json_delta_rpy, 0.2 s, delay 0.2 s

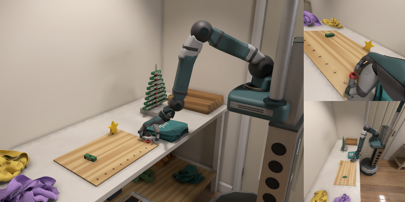R 438 394 767, -10 37 -92, 96 28 0, 19, tips 17 23 106, 17 70 108, 6 44 74. Base. Camera -277 1249 1371, 59 -73 -33, -78 -63 0

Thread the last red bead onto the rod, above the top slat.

{"arm": {"position": {"x": 0.3, "y": 0.2, "z": -3.7}}}
